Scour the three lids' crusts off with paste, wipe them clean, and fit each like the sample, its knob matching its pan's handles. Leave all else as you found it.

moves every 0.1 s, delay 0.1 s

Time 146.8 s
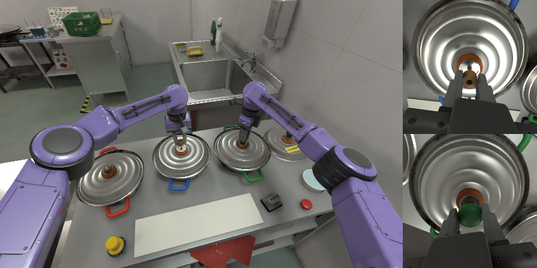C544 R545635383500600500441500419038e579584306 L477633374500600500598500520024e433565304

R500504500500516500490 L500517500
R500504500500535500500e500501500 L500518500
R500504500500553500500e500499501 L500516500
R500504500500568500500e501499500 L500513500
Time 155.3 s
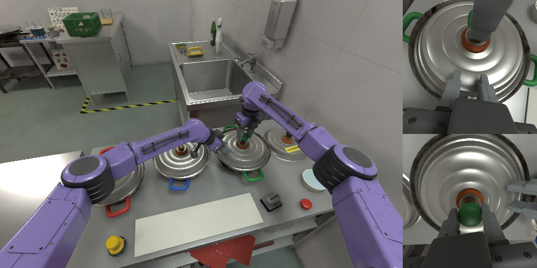C544 R545635383500600500403500474038e579583307 L527644376563574526538500407030e434589304

R499505501500579501500e503494499
R500505501500579501500e502495500
R500505501500579501500 Le502505499
R500505501500579501500
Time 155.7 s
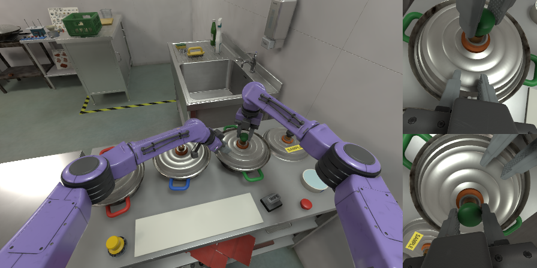C544 R545635383501600501416500554038e579581307 L527644376563573526538500407030e434589304

R500505501500579501500
R500505501500579501500
R500505501500579501500e501492500
R500505501500579501500e502495499
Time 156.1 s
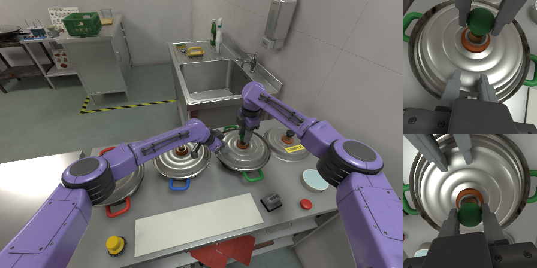C544 R545635383501600500483500599038e579578307 L527644376563573526538500407030e434590304

R500505501500579501500e503496499
R500505501500579500500
R500505500500579500500
R500505500500579500500e500492501
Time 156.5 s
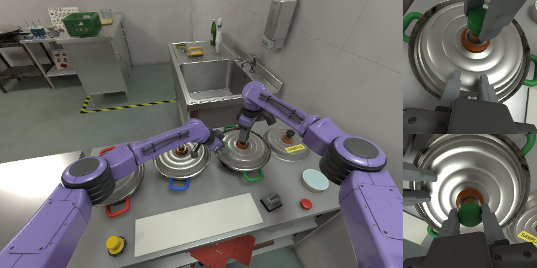C544 R545635383500600500561500579038e579576307 L527644376563574526538500407030e434590304

R500505500500579500500e500493501
R500505500500579500500e500493500
R499505500499579500500e498492499
R499505500499579500500e497491499
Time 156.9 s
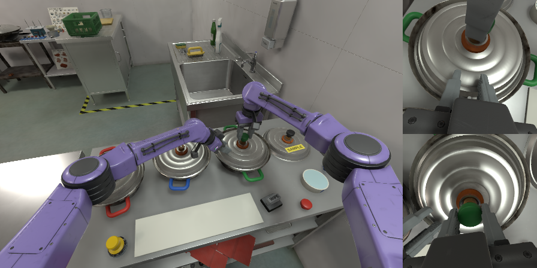C544 R545635383500600500600500508038e579573307 L527644376563574526538500407030e434590304

R499504500499579501500e497490500
R499504500499579501500e497491500
R499504500500579501500e497490501
R499504500500579501500e498492500
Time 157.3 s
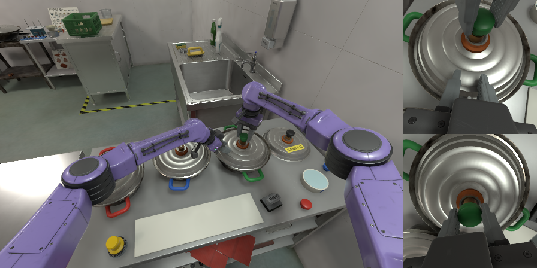C544 R545635383501600500573500431038e578570307 L527644376563574526538500407030e434590304

R499504500500579501500
R499504500500576501500
R499503501500564501500
R499502501500547501500
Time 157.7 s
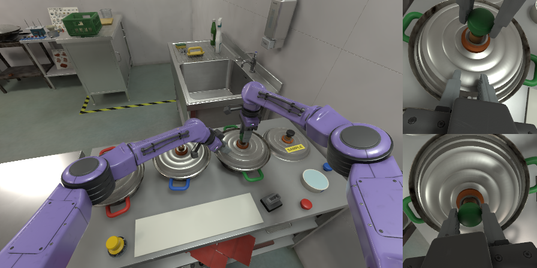C544 R545635383501600500498500400038e576567307 L527644376563574526538500407030e434589304

R499502501500528500500
R499502501500515500500
hold
hold
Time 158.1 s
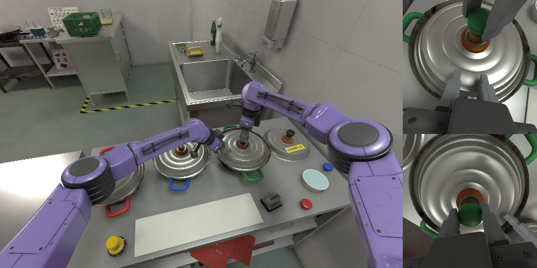C544 R545635383500600500459500409038e575564307 L527644376563574526538500407030e434589304

hold
hold
R499502501500500500516
R499502501500499500500
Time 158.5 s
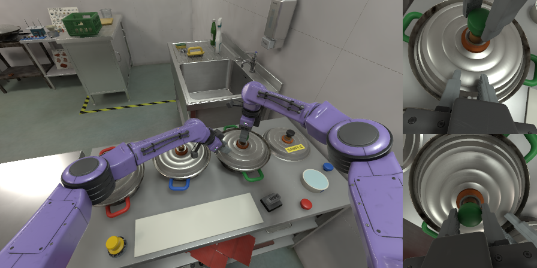C544 R545635383500600500457500410038e575564307 L527644376563574526538500407030e434589304

R500501501500498500500
R501501501500497500500
R501501501500492500500
R501501501500485500500e504506501
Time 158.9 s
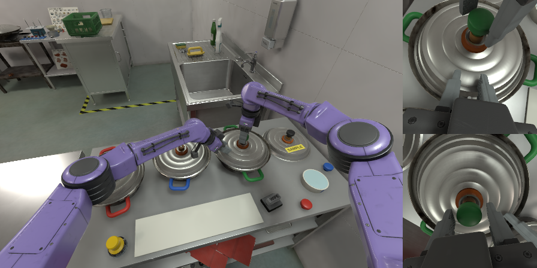C544 R545635383500600500459500409054e576564307 L527644376563574526538500407030e434589304

R500501502500468500500
R501502502500451500500
R501501502500437500500
R501502501499431500500e504511500
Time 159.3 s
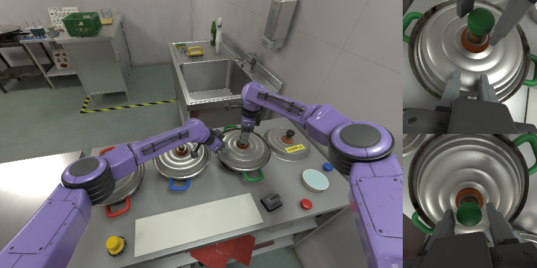C544 R545635383500600500485500401054e577566307 L527644376563574526538500407030e434589304

R500501501499429500500
R500501501499429500500
R500501502500429500500
R501501502500429500500e504509499
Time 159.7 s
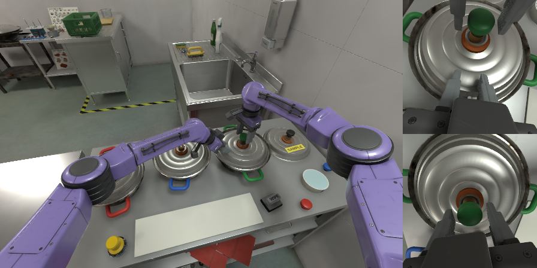C544 R545635383500600500556500417054e578569307 L527644376563574526538500407030e434589304

R500502501500428500500
R501502501500431500500
R501502501500442500500e502508501
R501502502500457500460
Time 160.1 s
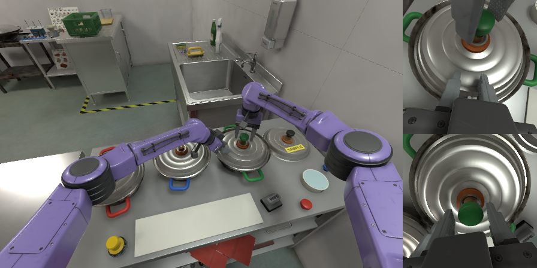C544 R545635383500600500598500480054e579571307 L527644376563574526538500407030e434590304

R500501502500475500460
R500501502500489500460
R499501501500497500490
R499501501500502500490
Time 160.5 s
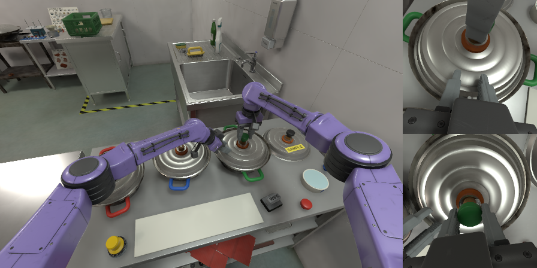C544 R545635383500600500599500517038e579572307 L527644376563574526538500407030e434589304

R499502501500508500490
R499503501499516500500
R499503501499532500500e498500500
R499503501499548500500
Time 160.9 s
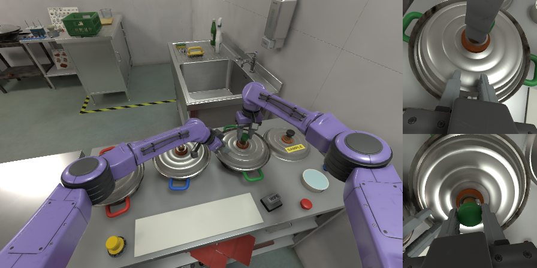C544 R545635383500600500599500511038e579572307 L527644376563574526538500407030e434589304

R500503501500560500500
R500503501500565500500
R500503501500567500500e498493500
R500503501500567501500
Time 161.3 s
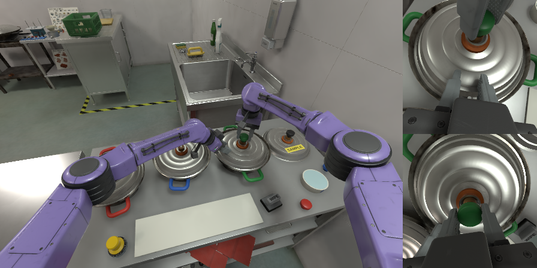C544 R545636383500600500591500458038e578571307 L527644376563574526538500407030e434590304

R500503501500563501500
R500503501500557501500
R500503501500553501500e498495501
R500503501500551501500
